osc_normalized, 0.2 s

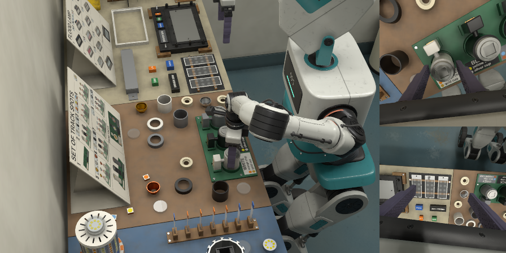R 310 -370 268, 0 0 -100, 0 100 0, 128. L 331 68 62, 0 0 -100, -25 -97 0, 65. Base. Camera 571 1162 1422, -6 -67 -74, -100 9 0

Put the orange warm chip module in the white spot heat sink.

[0.000, 0.000, 0.000, 0.000, 0.000, 0.000, -1.00, 0.000, 0.000, 0.018, 0.000, 0.000, 0.000, -0.02, 0.000, 0.000, 0.000]
